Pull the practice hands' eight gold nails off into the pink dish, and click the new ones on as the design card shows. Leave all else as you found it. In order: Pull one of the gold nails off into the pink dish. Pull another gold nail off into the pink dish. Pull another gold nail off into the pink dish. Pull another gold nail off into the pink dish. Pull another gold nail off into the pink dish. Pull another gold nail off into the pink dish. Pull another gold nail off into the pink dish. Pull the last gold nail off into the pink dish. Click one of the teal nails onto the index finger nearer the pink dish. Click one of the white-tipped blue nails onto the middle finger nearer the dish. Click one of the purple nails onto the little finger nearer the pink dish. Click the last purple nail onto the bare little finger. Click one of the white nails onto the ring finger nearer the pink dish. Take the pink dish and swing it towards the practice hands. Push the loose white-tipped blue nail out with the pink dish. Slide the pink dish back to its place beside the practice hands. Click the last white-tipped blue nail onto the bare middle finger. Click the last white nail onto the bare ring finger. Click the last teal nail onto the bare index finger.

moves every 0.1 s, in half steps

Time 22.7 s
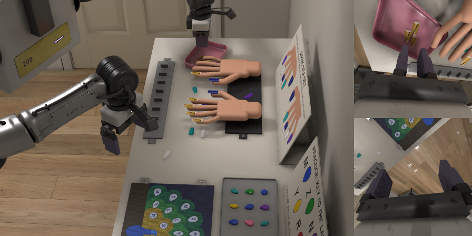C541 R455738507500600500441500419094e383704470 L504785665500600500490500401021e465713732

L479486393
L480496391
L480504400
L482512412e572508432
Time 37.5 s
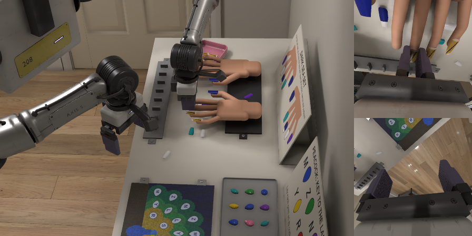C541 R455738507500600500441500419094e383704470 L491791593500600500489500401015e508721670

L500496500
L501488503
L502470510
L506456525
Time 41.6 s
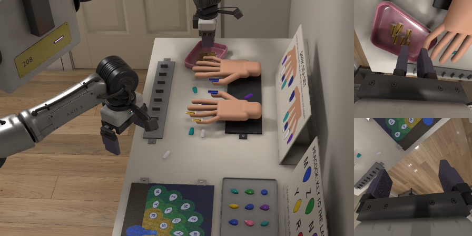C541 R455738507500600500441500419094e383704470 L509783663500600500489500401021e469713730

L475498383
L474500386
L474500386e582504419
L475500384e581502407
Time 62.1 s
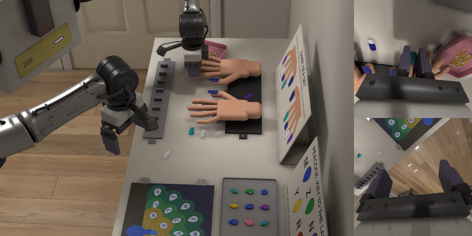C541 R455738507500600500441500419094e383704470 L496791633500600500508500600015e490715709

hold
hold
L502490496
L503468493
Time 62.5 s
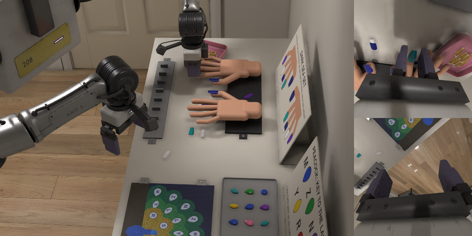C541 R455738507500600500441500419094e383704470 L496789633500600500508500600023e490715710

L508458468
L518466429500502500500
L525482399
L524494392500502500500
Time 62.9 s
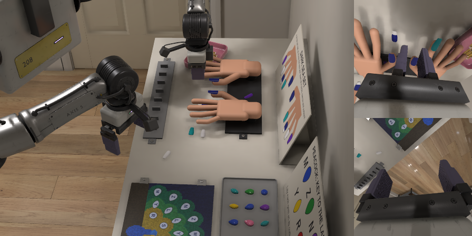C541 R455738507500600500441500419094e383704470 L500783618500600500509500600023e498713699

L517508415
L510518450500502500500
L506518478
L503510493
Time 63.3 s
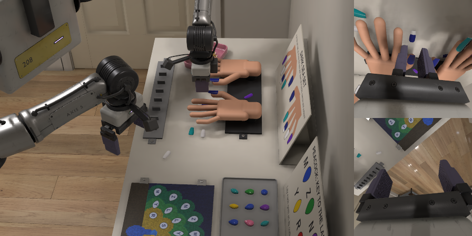C541 R455738507500600500441500419094e383704470 L502786608500600500510500600023e504714686

L501504498
hold
hold
hold
L499494502500476500500
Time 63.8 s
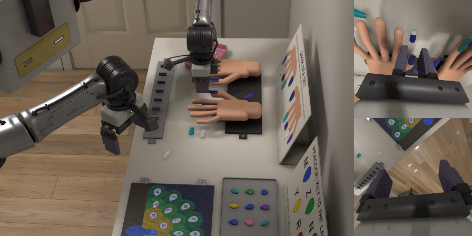C541 R455738507500600500441500419094e383704470 L502786608500600500508500600023e504715686

L500490500500450500500e499496502
L500490500500430500500e500494500
L500492500500422500500e500494500
L500494500500418500500
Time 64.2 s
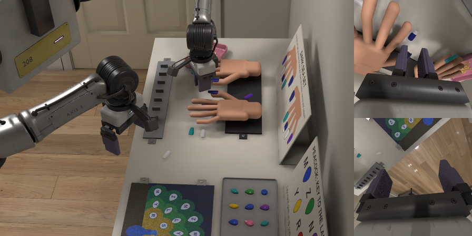C541 R455738507500600500441500419094e383704470 L502784608500600500459500591023e504714686

L500496500500416500500
L500498500500416500500
L500496500500416500500
L500496500500416500500
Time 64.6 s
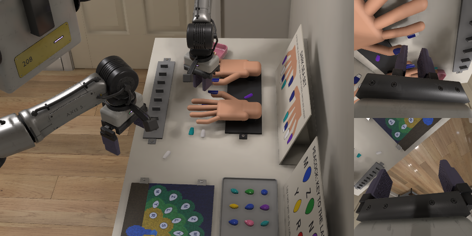C541 R455738507500600500441500419094e383704470 L502783608500600500414500551023e504715686

L500496500498414499500e499498502
L500498500498416499500
L502500501500416500500
L499502502499416502500
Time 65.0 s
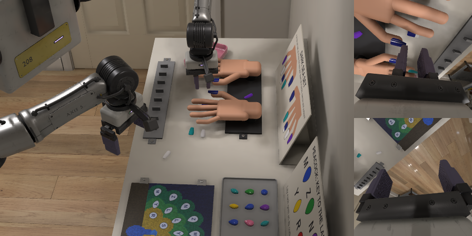C541 R455738507500600500441500419094e383704470 L502783608500600500400500493023e503715687

L500502500500416500500
L500502500500416500500
L500504500500416500500e501500498
L500504500500416500500
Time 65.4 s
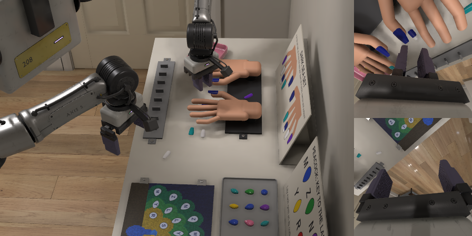C541 R455738507500600500441500419094e383704470 L502784608500600500422500438023e503717687

L500504500500416500500
L500506500500416500500
L500506500500418500500
L500508500500428500500
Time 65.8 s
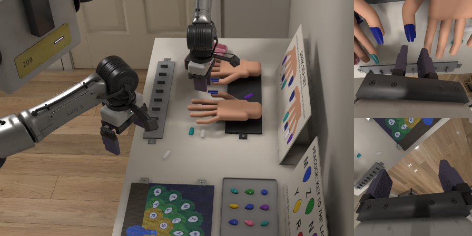C541 R455738507500600500441500419094e383704470 L502785608500600500470500405023e503718687

L500512500500442500500e501502498
L500508500500466500500
hold
hold
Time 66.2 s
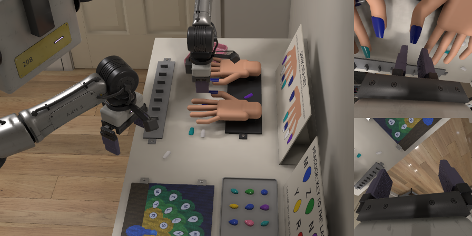C541 R455738507500600500441500419094e383704470 L502786608500600500491500400023e503718687

hold
L492510512
L487524523
L488546521
L496562509498498499500
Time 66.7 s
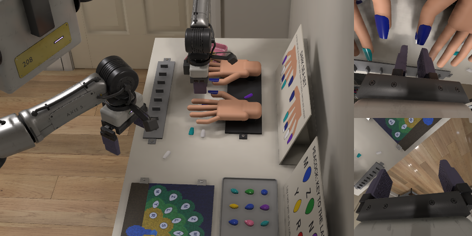C541 R455738507500600500441500419094e383704470 L500791612500600500490500400023e502720689

L500562500
L500552500500500500500
L499538502
L500526500
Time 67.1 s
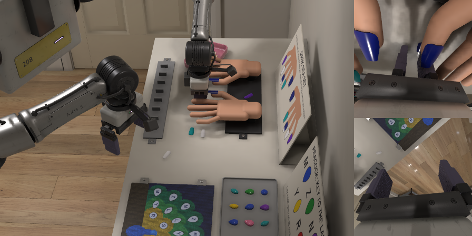C541 R455738507500600500441500419094e383704470 L500802612500600500491500400023e502725687

hold
L499508502
L493508510
L485508517
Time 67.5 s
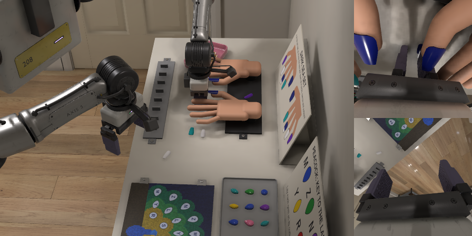C541 R455738507500600500441500419094e383704470 L500803612501600499491499400023e502725688

L480508524
L480506524
L486500516
L496494505e502488501
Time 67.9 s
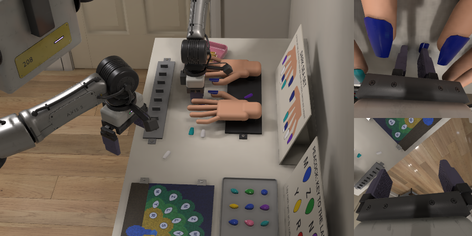C541 R455738507500600500441500419094e383704470 L497803615501600499491499400023e500725691

L507488486
L515486472
L511490476
L504496491
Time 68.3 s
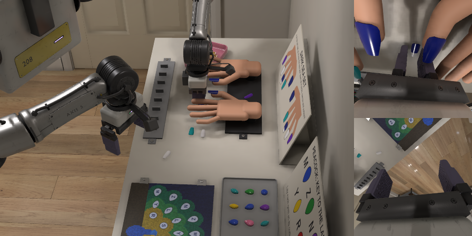C541 R455738507500600500441500419094e383704470 L499801612500600500491500400023e502724688

hold
hold
L501508498
L502518496500498500500
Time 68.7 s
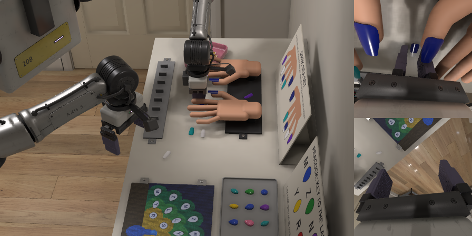C541 R455738507500600500441500419094e383704470 L500801611500600500491500400023e502724687

L502520496
L501516498
hold
hold
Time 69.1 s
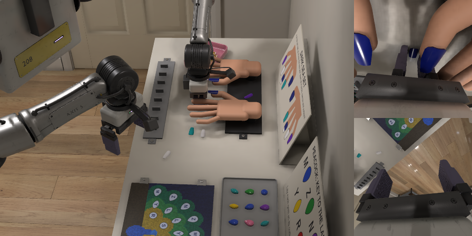C541 R455738507500600500441500419094e383704470 L500804611500600500492500400023e503726686

L502504501500500500477
hold
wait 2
L500504500
hold
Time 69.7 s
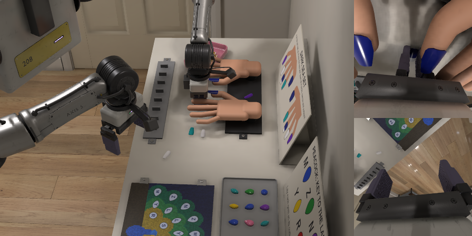C541 R455738507500600500441500419094e383704470 L500804611500600500492500400015e503725686

L498500499
L498492499
L500476500
L502454501
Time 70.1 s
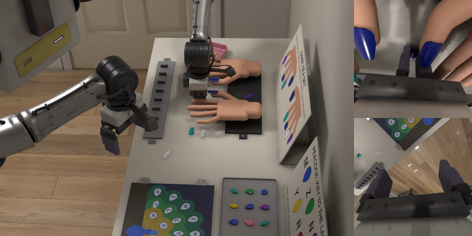C541 R455738507500600500441500419094e383704470 L500801611500600500492500400015e502725687

L499430506
L498412514500502500500
L495418540
L491446575500502500500
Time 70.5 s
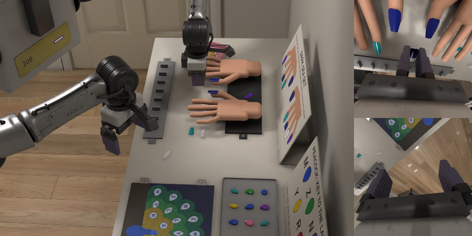C541 R455738507500600500441500419094e383704470 L499784617500600499491500400015e500719694

L487476600
L485494608502502501500
L487508593
L492522574
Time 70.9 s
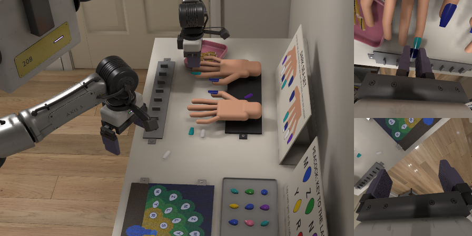C541 R455738507500600500441500419094e383704470 L496784637500600500490500401015e487716714

L494530546
L497530521
L500522504
hold
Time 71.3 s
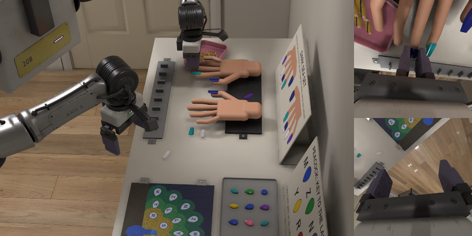C541 R455738507500600500441500419094e383704470 L496789641500600500490500401015e483716718

L500502500
hold
hold
L501508498
L501514498
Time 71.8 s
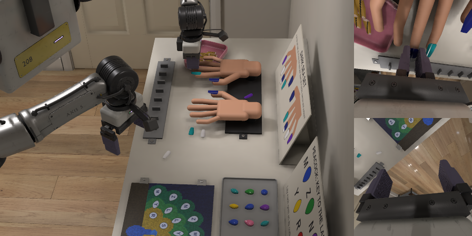C541 R455738507500600500441500419094e383704470 L496790641500600500490500401015e483716717

L500516500498502499500
L498514499
L497516501
L497520501501500503500
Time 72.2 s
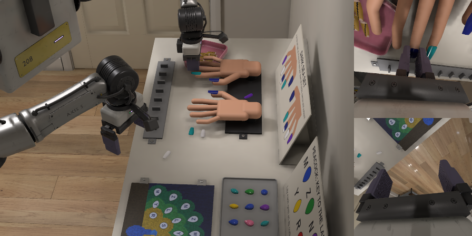C541 R455738507500600500441500419094e383704470 L496791641501600499489499401015e483717717

hold
L497516501
L498508499
L500500500
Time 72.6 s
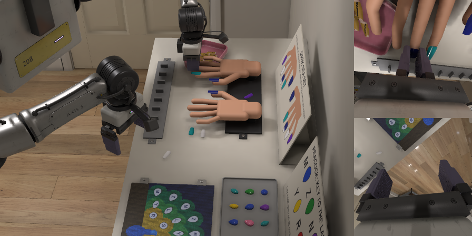C541 R455738507500600500441500419094e383704470 L496791641500600499489499401015e483717717

L500498500
hold
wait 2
L500498500500500500510
L500498500500500500505
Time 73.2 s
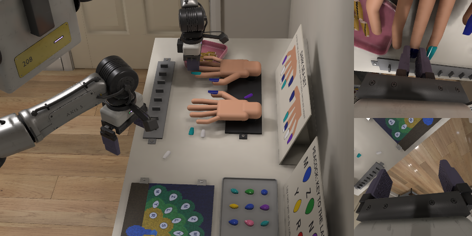C541 R455738507500600500441500419094e383704470 L496791641499600500489499401015e483717717

hold
hold
L503488499
L506470496
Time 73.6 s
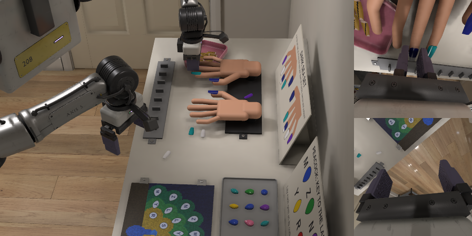C541 R455738507500600500441500419094e383704470 L496790641500600500489500401020e483716717

L525460483500494500500
L557466463501486498500
L584480442500474500500e553494443
L596492437500460500500
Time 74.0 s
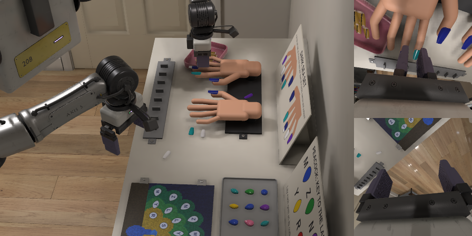C541 R455738507500600500441500419094e383704470 L506784634500600500499500400020e489716711

L598496436500446500500
L595500438500436500500
L596506437501436498500
L595516438501446498500
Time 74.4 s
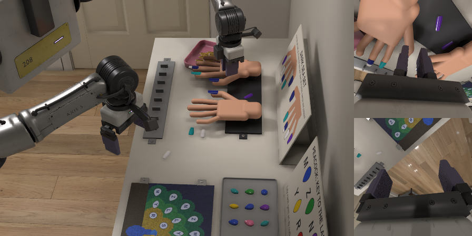C541 R455738507500600500441500419094e383704470 L524783623499600500535500406020e499716695

L576538450498460499500
L547564469498474499500
L518574489501488498500e512522466
L505562498501496498500e505518480
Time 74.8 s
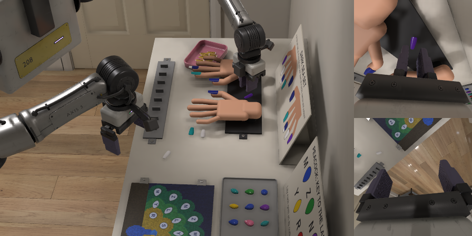C541 R455738507500600500441500419094e383704470 L538794614500600500558500418020e504721683

L502536501
hold
hold
hold
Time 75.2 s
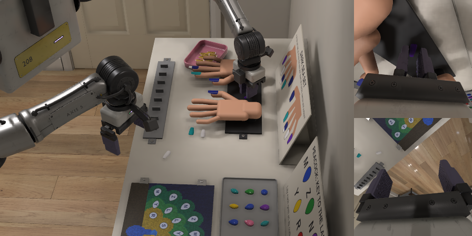C541 R455738507500600500441500419094e383704470 L538798614500600500558500419020e505722682

hold
L500510500
L500520500500502500500
L498522499
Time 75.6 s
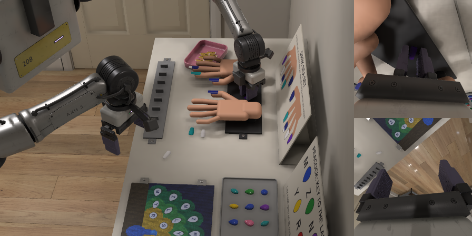C541 R455738507500600500441500419094e383704470 L538801614500600500557500418020e505723682

L498516499500500500480
hold
hold
hold
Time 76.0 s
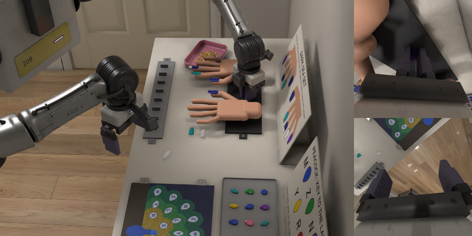C541 R455738507500600500441500419094e383704470 L538802614500600500558500418015e505724681

hold
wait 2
L499496502
L499486502
L500466500
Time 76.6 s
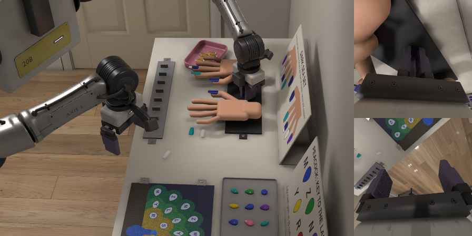C541 R455738507500600500441500419094e383704470 L538801614500600500558500418012e504724682

L500446500500502500500
L493426510500508500500
L479416526500516500500
L459438554500528500500
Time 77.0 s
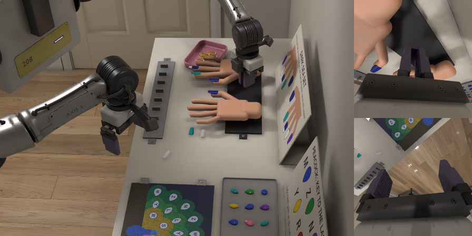C541 R455738507500600500441500419094e383704470 L536787616501600500553499415012e503718688

L444470573501540503500
L432492585501550503500
L431498587502556501500
L431502587500556500500
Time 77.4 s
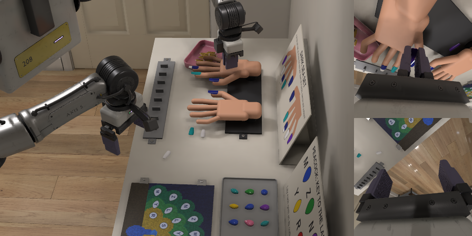C541 R455738507500600500441500419094e383704470 L523782632501600500522500402012e493716706

L433502588499552502500
L434504584501540503500
L439506578502526501500
L449518562500514500500
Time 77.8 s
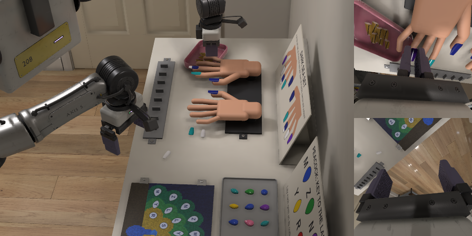C541 R455738507500600500441500419094e383704470 L510783650500600500492500400012e479714722

L464528545500508500500
L483530523
L495526506
L500516500
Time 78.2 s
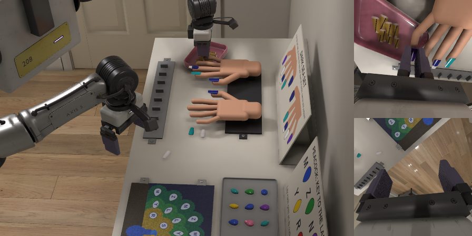C541 R455738507500600500441500419094e383704470 L505789656500600500489500401012e474714726

hold
hold
hold
L500506500
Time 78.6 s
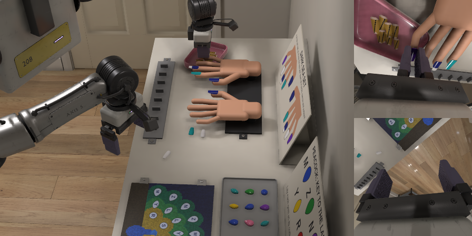C541 R455738507500600500441500419094e383704470 L505789656500600500489500401012e474714726

L500512500
L500516500
L498514499
L497516501
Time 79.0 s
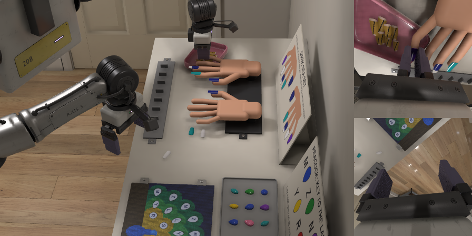C541 R455738507500600500441500419094e383704470 L505791656501600500489500401012e475714725

L496518500
L496518500
L496516500
L497508501
